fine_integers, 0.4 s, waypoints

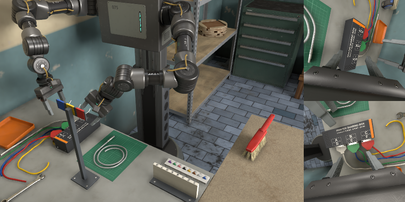R 586 -113 147, 1 24 -97, 100 -7 -1, 70. L 558 29 127, 21 -62 -76, -6 -78 62, 70. Base. Camera 1273 729 839, -74 -39 -56, -45 89 -2
58558,-11277,14717,-21659,-20225,-2542,7007,55848,2915,12674,24509,200,2909,7017,0,0,0

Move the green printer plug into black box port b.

58216,-11223,14774,-21655,-20225,-2544,7007,55853,2886,12594,24512,201,2908,7017,-5,0,-1
